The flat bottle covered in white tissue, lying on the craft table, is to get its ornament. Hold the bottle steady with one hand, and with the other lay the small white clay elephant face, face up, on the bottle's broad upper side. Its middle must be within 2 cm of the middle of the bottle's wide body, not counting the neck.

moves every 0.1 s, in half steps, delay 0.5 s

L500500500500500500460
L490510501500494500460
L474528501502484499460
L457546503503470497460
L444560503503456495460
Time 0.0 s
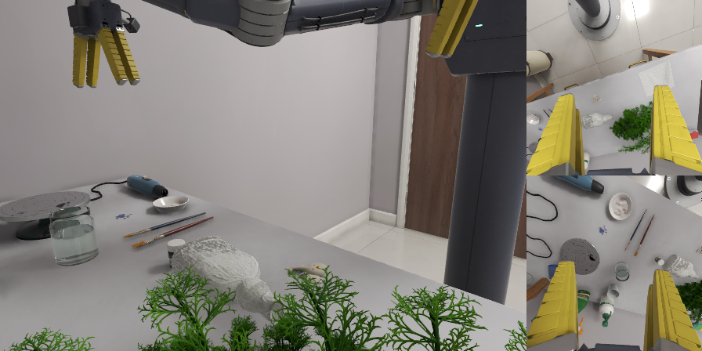C513 R417491425500600500587500450110e498461415 L576486368500600500552500415110e645423317

L439566503505444496460
L436568503505436496460
L439566503506432498500e463580524
L442562503507430499500e468582525
R509506489496494501500 L443560502507430499500e476578524
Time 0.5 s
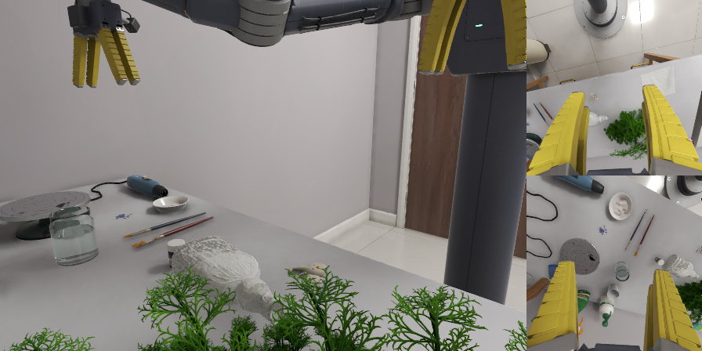C513 R417491425500600500587500450110e498461415 L567495368502600502569500427073e638431320

R525512473491482505500e531502457 L446556502508430501500
R538520462487474506500e547502441 L447556503508430501500
R547524454484470506500 L448554501507430502500
R547526454484468506500 L446554502507430505500
R547526451483466504500 L447556503507430505500
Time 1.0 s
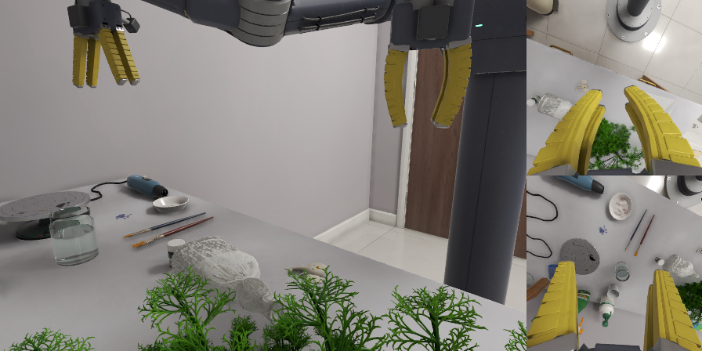C513 R418491425499600499587500451110e499461414 L551512369503599510598499481034e628451327

R549526450483466504500 L446558502508428506500
R547526451483468502500 L443562502507430508500e493578541
R550526451482468500500 L442568500505430509500e491580548
R549524450480466499500 L440576501502430509500e487564549
R549524452482466497500 L443580502502436509500e481540543
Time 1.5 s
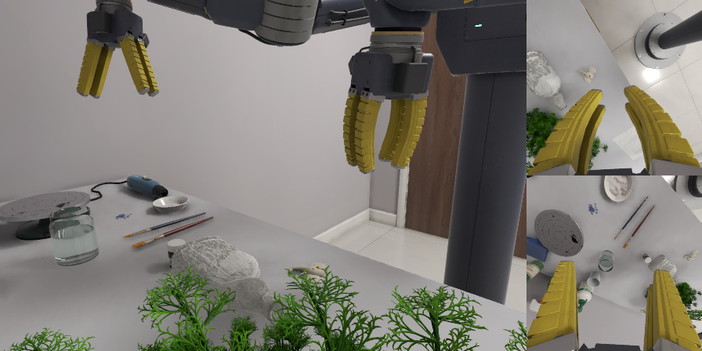C513 R429498413496599483597500477110e512463400 L537527369493598517590499544034e624469334

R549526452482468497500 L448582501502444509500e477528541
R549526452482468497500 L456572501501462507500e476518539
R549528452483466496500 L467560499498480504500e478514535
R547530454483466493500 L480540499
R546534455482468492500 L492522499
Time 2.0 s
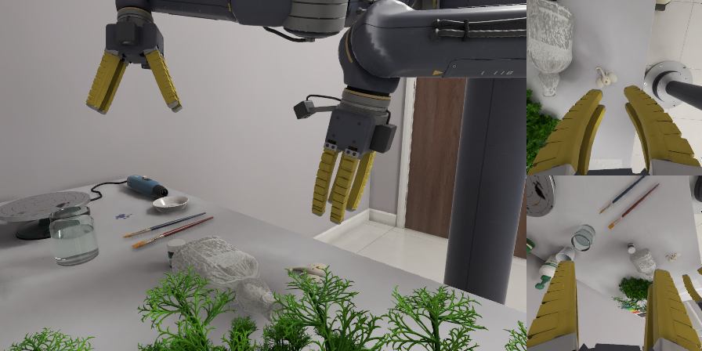C513 R442505400502594466600500508110e521462391 L522546370479597512547499588034e619485347

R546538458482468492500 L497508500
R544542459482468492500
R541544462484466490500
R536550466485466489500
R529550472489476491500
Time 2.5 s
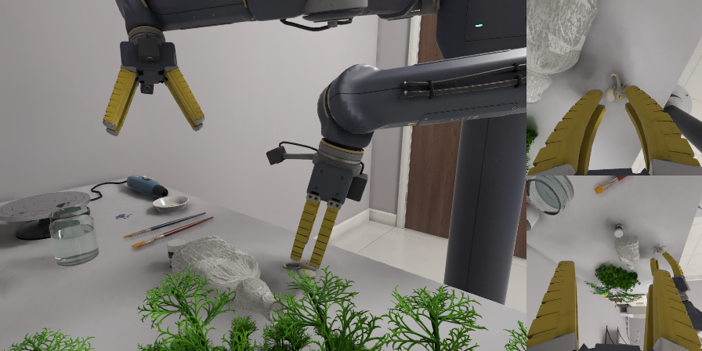C513 R455513387519587454593500537110e526457387 L515560370474596508530500595034e614489355

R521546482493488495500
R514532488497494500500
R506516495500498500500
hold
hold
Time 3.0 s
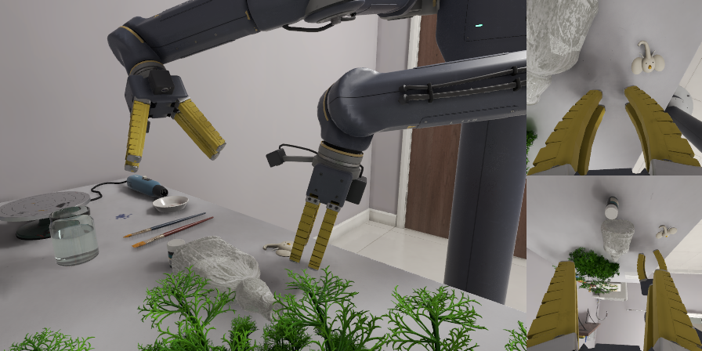C513 R466525377540577451578500562110e524459388 L515560370474596508530500595034e614489355

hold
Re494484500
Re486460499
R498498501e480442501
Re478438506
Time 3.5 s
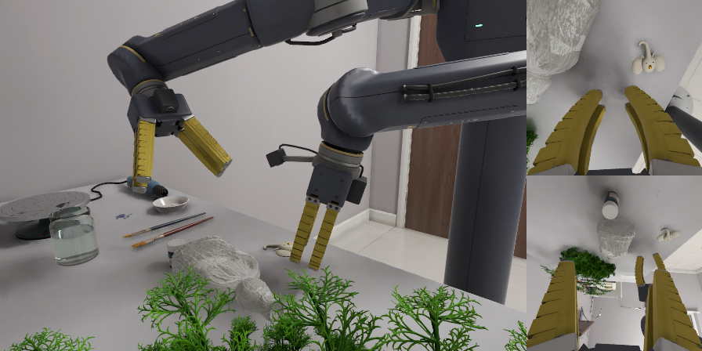C513 R467530376541577451577500564110e525462389 L515560370474596508530500595034e614489355

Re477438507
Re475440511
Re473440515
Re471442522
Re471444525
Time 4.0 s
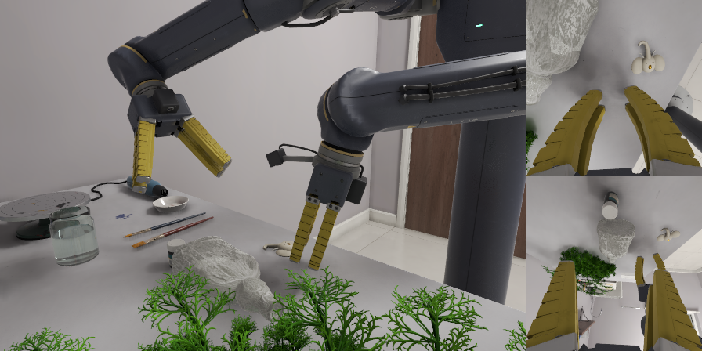C513 R467530376541576450577500564110e521452389 L515560370474596508530500595034e614489355

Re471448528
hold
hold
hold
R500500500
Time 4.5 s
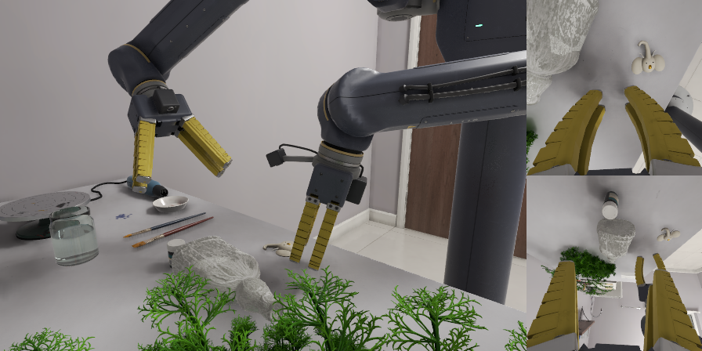C513 R467530376541576450577500564110e514436394 L515560370474596508530500595034e614489355

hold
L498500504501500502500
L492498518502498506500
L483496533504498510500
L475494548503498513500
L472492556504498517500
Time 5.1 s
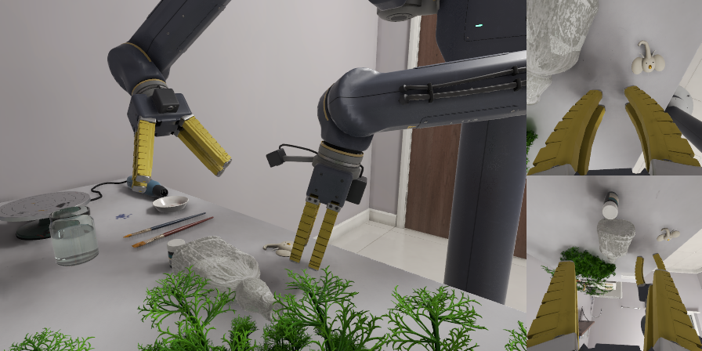C513 R467529376541577451577500564110e511433396 L515560370474596508530500595034e614489355

L469492562506498519500e497514515
L470496560506498516500e495510515
L474502552503498513500
L482508537502498509500
L492508518
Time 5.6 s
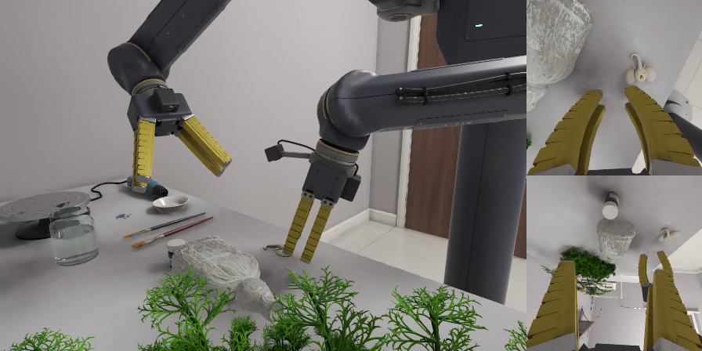C513 R467529376541577451577500564110e512433396 L511559378466594510529500596034e615493358

L497508505501500502500
hold
hold
L500500500
L500504500
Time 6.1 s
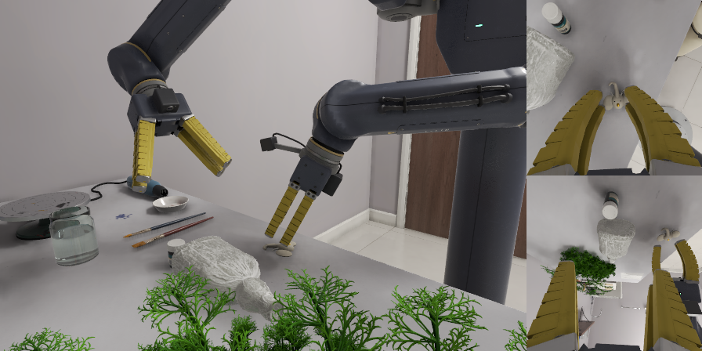C513 R467529376541577451577500564110e512433396 L504559391456589513527500596034e613496362

L500508500
L498510501
L500510500
L500512500
L502512499
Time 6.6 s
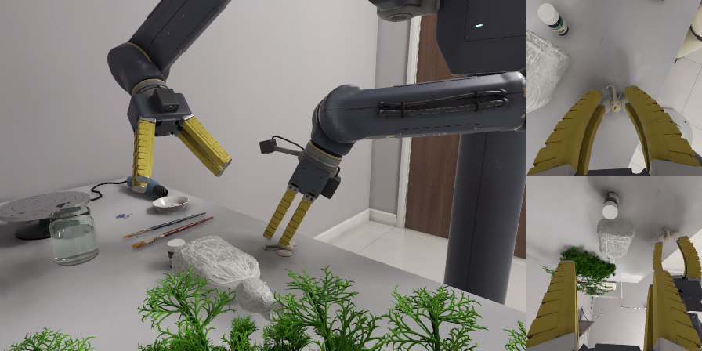C513 R467529376541577451577500564110e512433396 L504561391455588513527500596034e613496363

L500512500
L500512500
L500512500
L500500500
hold
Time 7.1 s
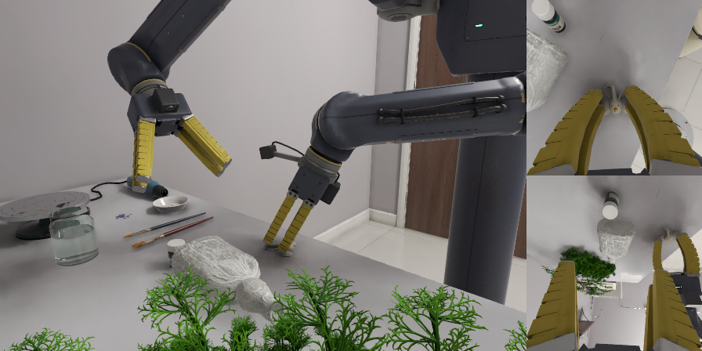C513 R467529376541577451577500564110e512433396 L504563391455588513527500596034e613497364

L500500500
hold
hold
hold
L500506500
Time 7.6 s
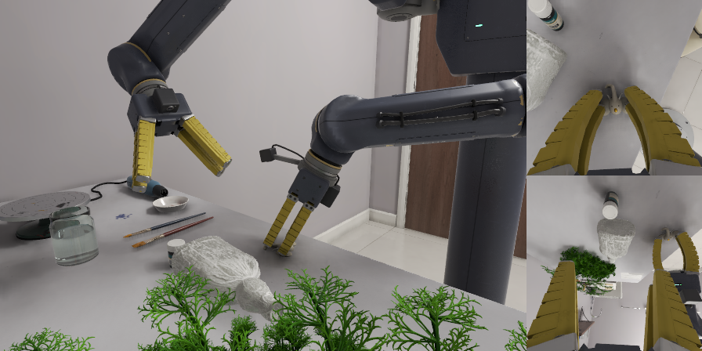C513 R467529376541577451577500564110e512433396 L504564391455589513527500596034e613498365

L502512499500504500500
L509514498500516500500
L519512494500530500500
L526512491500538500500
L528512489500540500500
L529512488500540500500
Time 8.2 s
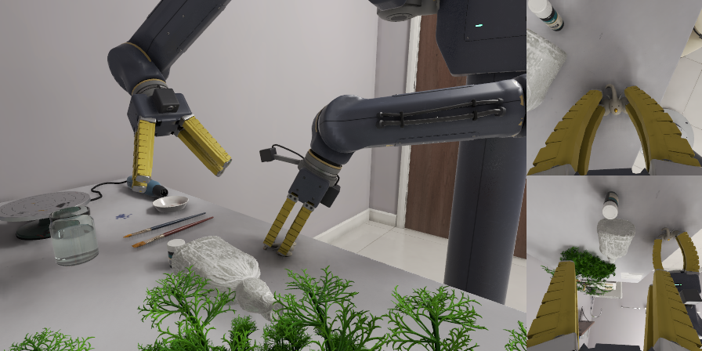C513 R467529376541577451577500564110e512433396 L504564391455588513528500596034e613498365

L532512485499538498500
L535512485499538498500
L537512484502540499500
L538512483502540499500
L541512483499540498500
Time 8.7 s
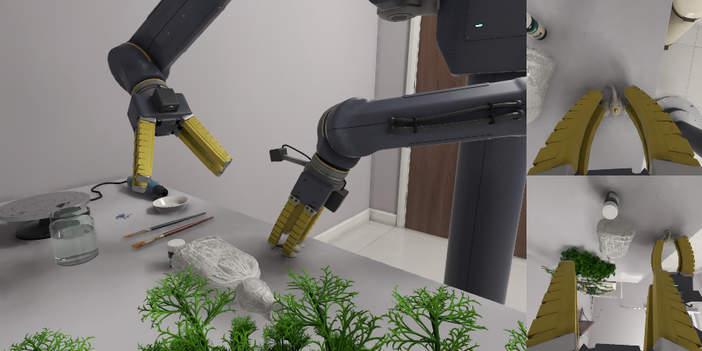C513 R467529376541577451577500564110e512433396 L508564390460588526554500584034e616496359

L541512483499540498500
L542512482502540499500
L544512480502538499500
L542512482500536497500
L528512486500524497500
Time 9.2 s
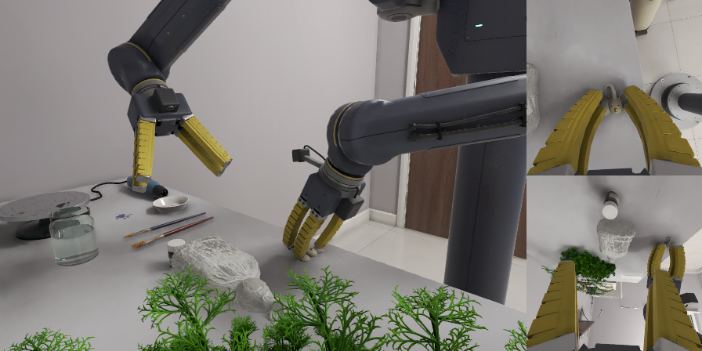C513 R467529376541577451577500564110e512433396 L517564387471588538580500560033e618492354

hold
hold
hold
L519512494499522498500
L535512485499542498500
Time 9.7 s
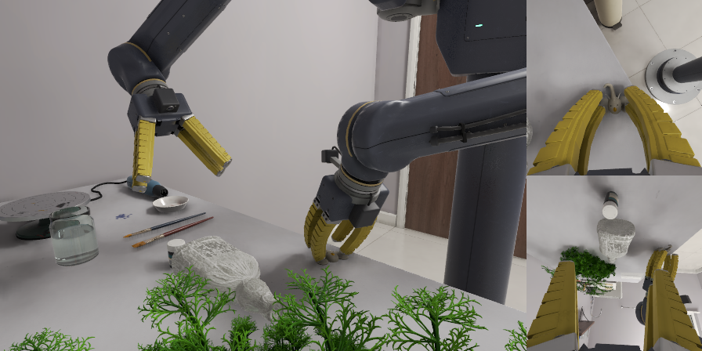C513 R467529376541577451577500564110e512433396 L527564382485588545595501530033e618489350

L545512479502552499500
L550512475502552499500
L556512473499552498500
L559512470499552498500
L560512469500554497500
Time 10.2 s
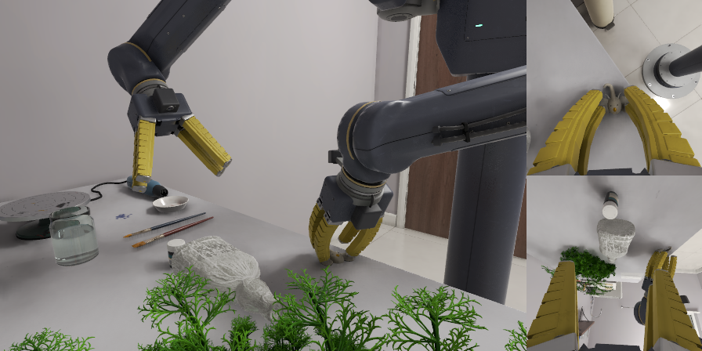C513 R467529376541577451577500564110e512433396 L529564381491588546598501518033e617487350

L558510469499554496500
L556510470499552496500
L553510473499552496500
L547510475499552496500e490492506
L531510487500534494500
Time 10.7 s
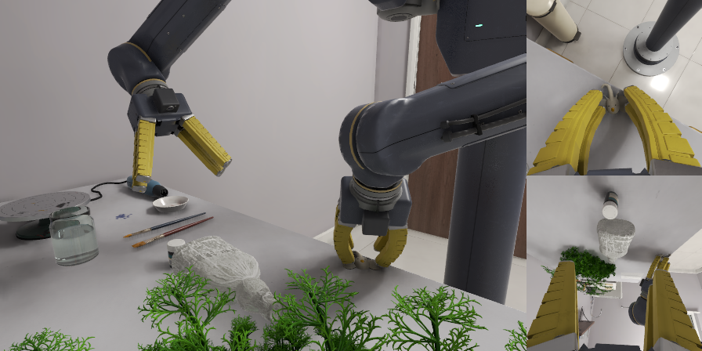C513 R467529376541577451577500564110e512433396 L542564375512588545596502472033e615481348

L515510495
L507510499499502496500
hold
hold
L500500500500500500500
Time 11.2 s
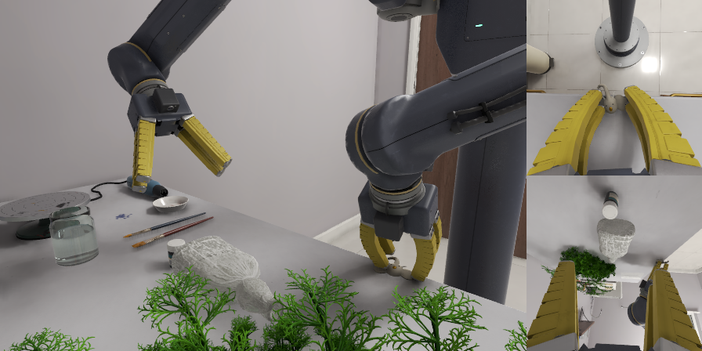C513 R467529376541577451577500564110e512433396 L554565367530589535573502432034e614477347

hold
hold
hold
hold
L497496503499500498503
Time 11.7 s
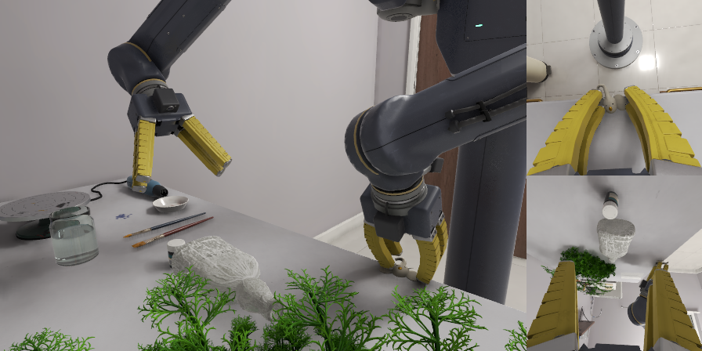C513 R467529376541577451577500564110e512433396 L554565367531589534572502430034e615477346

L494492505497500500500
L494496505489500509500
L493502504479498518500
L493504504474496522500
L492502507473498524500
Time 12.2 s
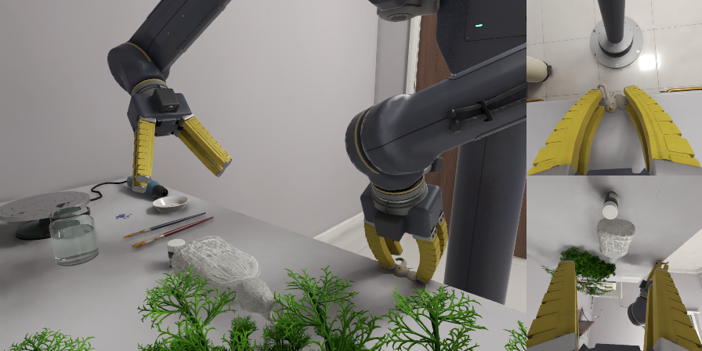C513 R467529376541577451577500564110e512433396 L554564367531589535572502430034e614477347

L495504504473498524500
L497504503474498522500
L497504503474498522500
R500504500 L498502501473498524500
R502522499e506528492 L501498502474496525500
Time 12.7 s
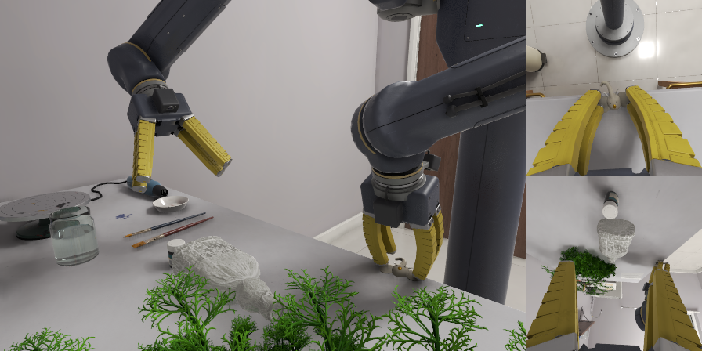C513 R467529376541577451577500564110e511433396 L552564369519596520573500431039e620474340

R503544495e512558487 L500496500474496525500
R505564490e519584486 L502498499474498522500e505500496
R507576486e518588493 L501498502473498521500e498500501
R508584485 L503498503474498522500
R510584484e514582504 L500496503473498524500
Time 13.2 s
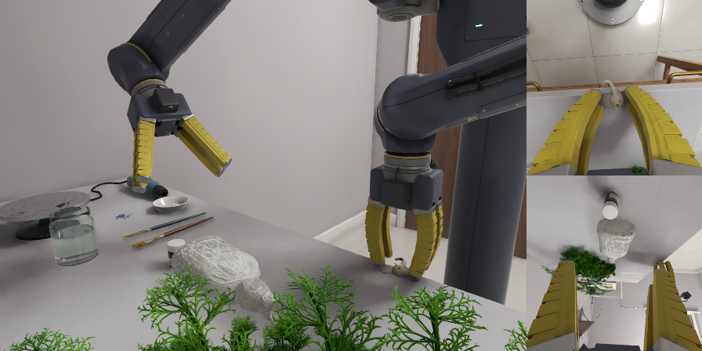C513 R467530376541577451577500564110e512435396 L551565369497600496574499433039e624472335

R514574483e521580500 L500496503473498524500e457462521
R517562480e523564499 L501500504474498522500e419416541
R516546481 L500510500485498513500e430430542
R511532485 L502520499e467478526
R508516491 L502516496
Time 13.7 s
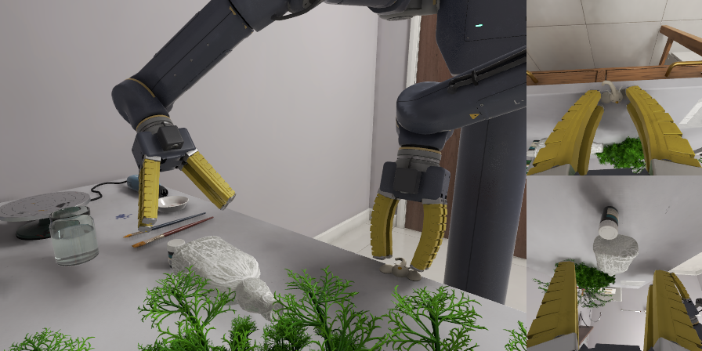C513 R469549373542577451576499565110e515457395 L552564370476593472575500434039e624472335

hold
R500500500 L500502500499500498500
R499500498500500500476 L500502500499500498461
hold
R500500500
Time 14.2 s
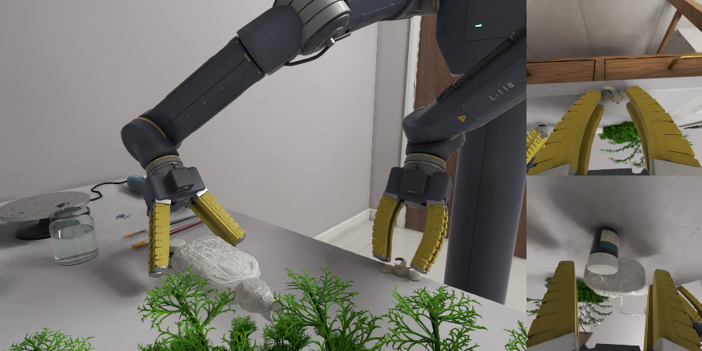C513 R473562368542577451576500564110e519468395 L552566370465584459576500436039e612460342

hold
hold
hold
hold
hold
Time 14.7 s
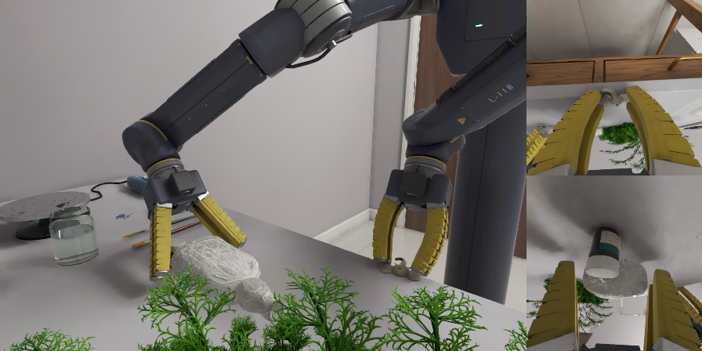C513 R473562368541577451577500564107e519468395 L552566370465584458576500435038e612460342

hold
R511500498 L500496500
R524498497 L500492500
R536498495 L496482495
R537500497 L491476492
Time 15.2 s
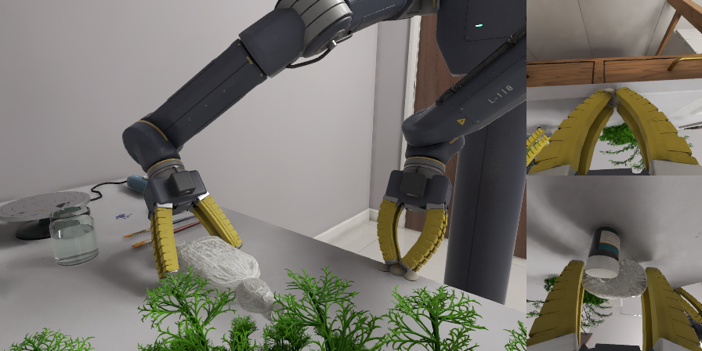C513 R473562368541577451577500564090e519468395 L552567370465584458576499436005e612461343

R537502497 L481472482
R528500499 L475474474
R517500498 L480484480
hold
hold
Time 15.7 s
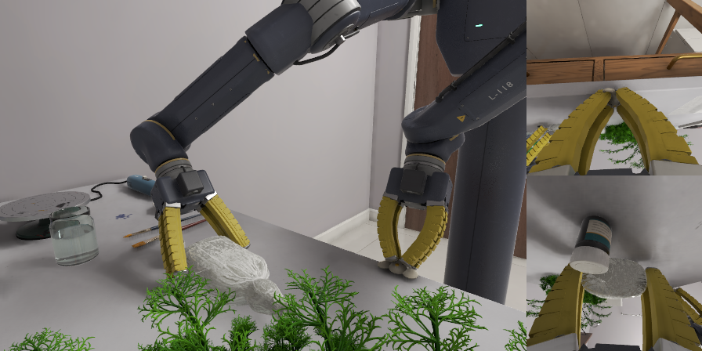C513 R478562368541577451577500564090e524466390 L551564369465584458577499436004e612458342

L500500500
L497496500500502500500
L475484498498512501500
L452472497500524503500
L435464495501532502500
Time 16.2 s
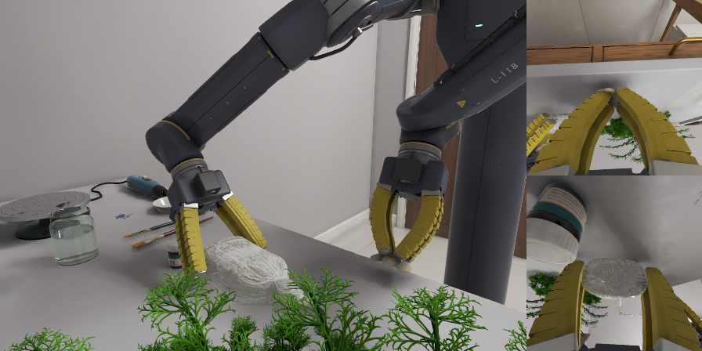C513 R483562367541577451577500564090e527465388 L547560365466584458576499436004e612455341

L431462494501534502500
L428462496500536503500
L428464496500536503500
L425468496500536503500
L424472495500536503500e495504504
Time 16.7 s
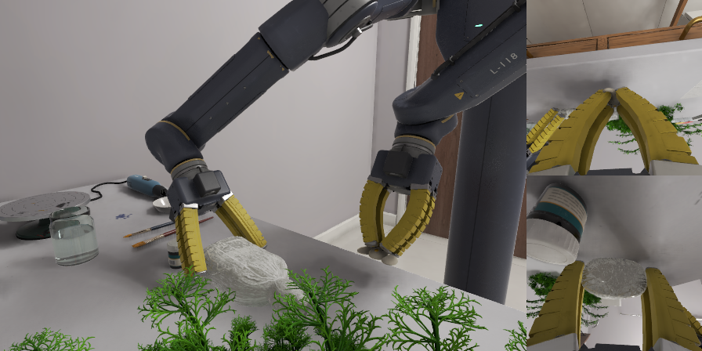C513 R483562367541577451577500564090e527465388 L539555365459584464566500425004e612451340

L423478493498536501500e498520504
L423484493498534501500e495532510
L418492494500530503500e487538522
L415500494498524504500e479548534
L420510493500514503500e473558548
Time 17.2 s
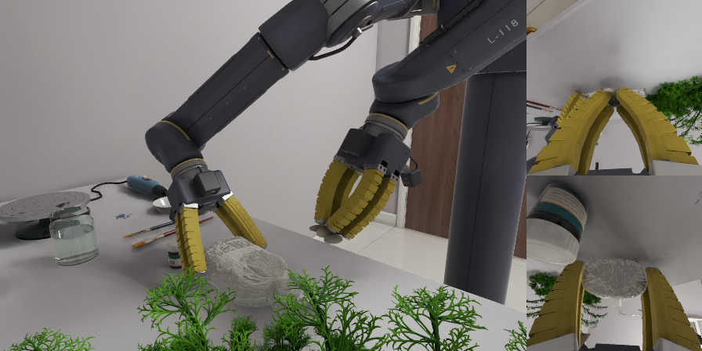C513 R483562367541577451577500564090e527465388 L519546364449583479538500408004e610446341

L428522493e468558557
L448528495
L469530498
L486524499
L494518500
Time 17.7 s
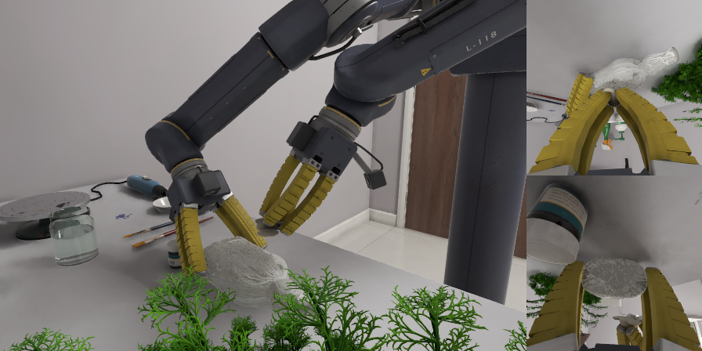C513 R483562367541577451577500564090e527465388 L497544362444583492514500401004e605457349

L500510500
hold
L501506502500500500500
hold
L500500500
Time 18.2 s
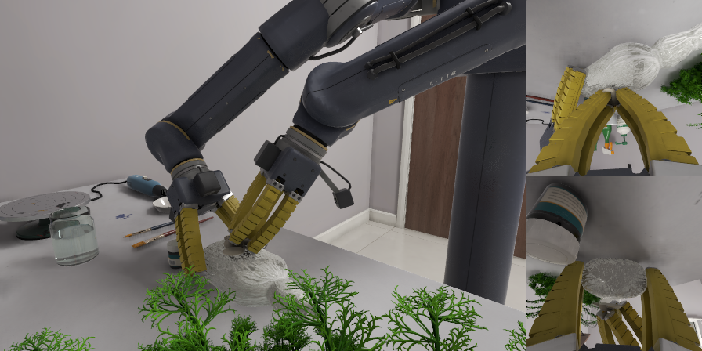C513 R483562367541577451577500564090e527465388 L489550361444582492514500401004e600466359

hold
hold
hold
L500500500
hold
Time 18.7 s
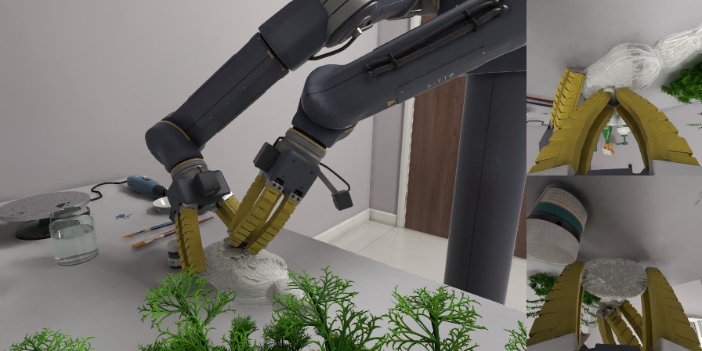C513 R483562367541577451577500564090e527465388 L489550361444582491514499401004e600466359

hold
hold
L500500500500500500516
hold
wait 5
L500498497
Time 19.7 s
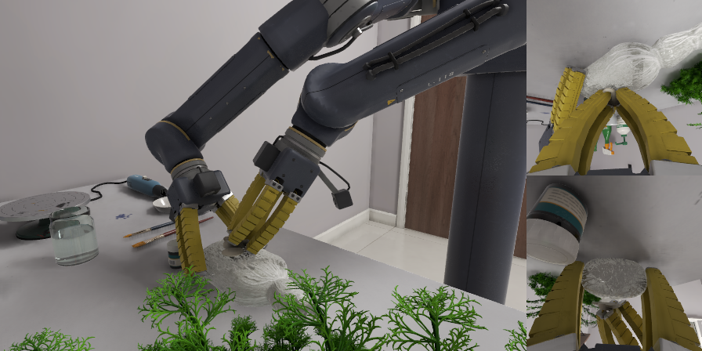C513 R483562367541577451577500564090e527465388 L489550361444582491514499401004e600466359

R501500502500500500518 L503490497
L509478498
R500498500 L519466497
L536462493
L555468490
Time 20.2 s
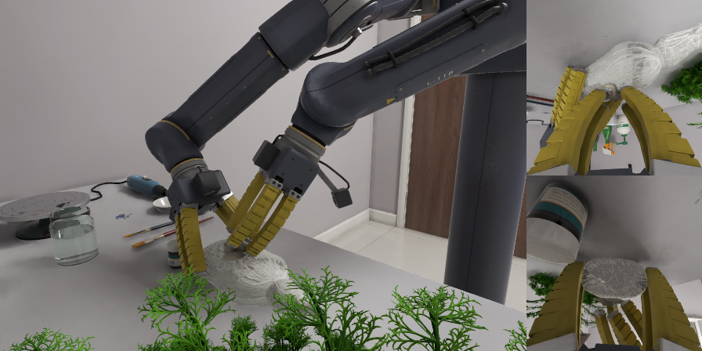C513 R483562367541577451577500564090e527465388 L489550362444582491514499401023e600465359

L572474488
L580478486
R497494503 L582482485
R495484507 L576486487
R488462513 L563490490
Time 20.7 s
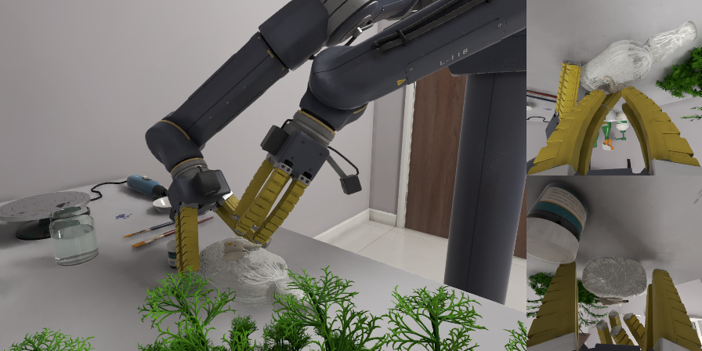C513 R483562367541577451577500564110e527465388 L494543360444582491515499401023e605456348

R481438521 L550494491
R475422529 L539496493
R474414531 L527496495
R478424527 L519498497
R483442520 L510500499
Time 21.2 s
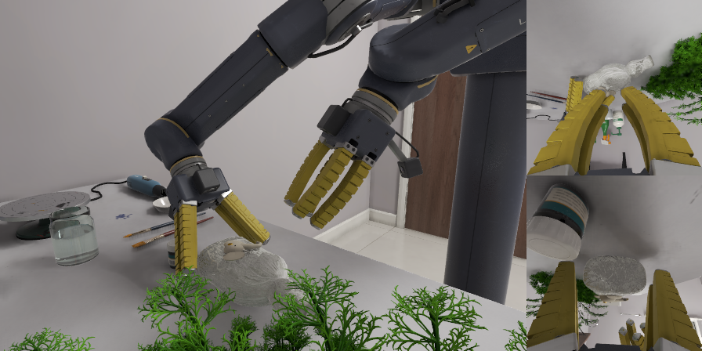C513 R482560368541577451577500564110e526462388 L514537357443582491515499401023e619447333

R489466512 L504500499
L502500499
hold
hold
hold
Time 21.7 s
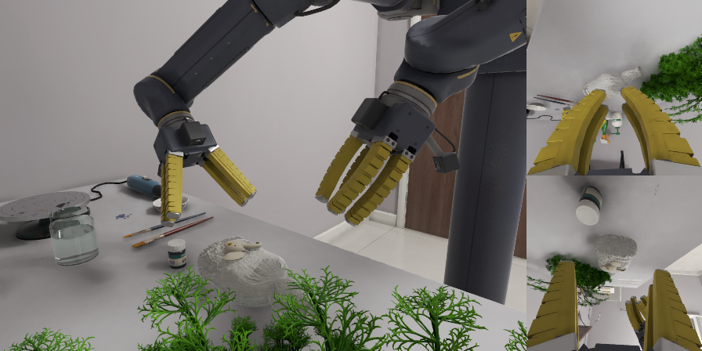C513 R477540375541577451577500564110e522446388 L523536355444582491514499401023e624445329

hold
hold
hold
hold
hold
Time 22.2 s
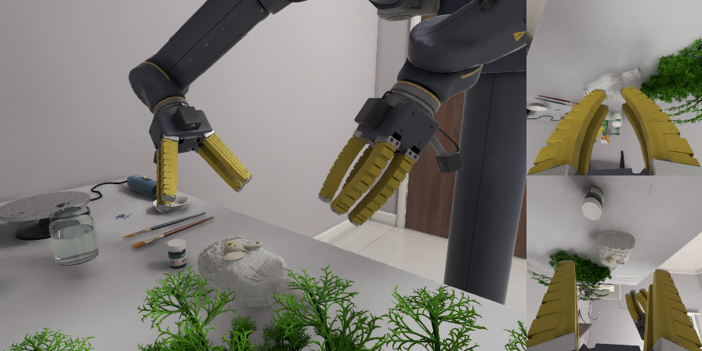C513 R476537376541577451577500564110e522445388 L523536355444582491514499401023e624445329

hold
hold
hold
hold
hold
